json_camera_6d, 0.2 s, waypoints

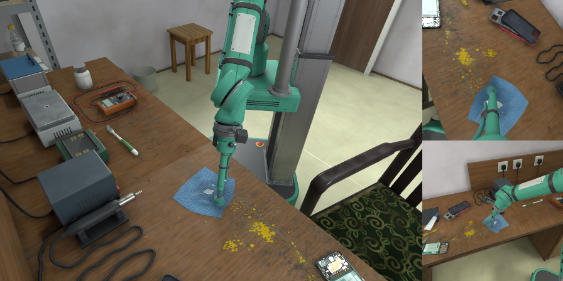R 18 179 731, -10 95 30, -90 4 -43, 40. Camera 609, 2 -75 -66
{"arm": {"position": [0.018, 0.179, 0.731], "rotation": [0.418, 0.318, -0.851, -0.903, 0.039, -0.429], "gripper": 0.040}}

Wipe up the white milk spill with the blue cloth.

{"arm": {"position": [-0.005, 0.163, 0.754], "rotation": [0.381, 0.330, -0.864, -0.917, 0.013, -0.399], "gripper": 0.040}}
